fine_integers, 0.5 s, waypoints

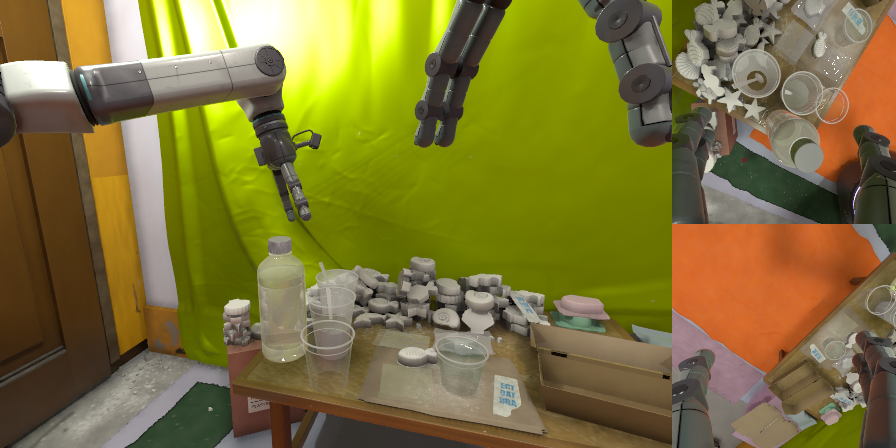R 670 101 381, 0 0 -100, 0 100 0, 126, tips 0 -75 146, 12 74 147, -12 74 147. L 689 533 250, 21 -25 -95, -27 -94 19, 126, tips 0 75 145, 12 -74 147, -12 -74 147. Camera 449 -57 369, 46 86 -22, 88 -47 -2
66973,10085,38086,0,-31402,-24,12610,0,-7487,14559,1152,7361,14675,-1151,7361,14675,68944,53306,24961,28743,-3618,3496,12610,0,7513,14545,1152,-7409,14653,-1152,-7408,14653

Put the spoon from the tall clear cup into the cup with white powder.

66964,10070,38068,-1,-31405,-13,12610,0,-7487,14560,1151,7360,14675,-1152,7360,14675,76065,57412,26461,29577,-4984,4445,12610,0,7514,14545,1151,-7409,14653,-1152,-7409,14653
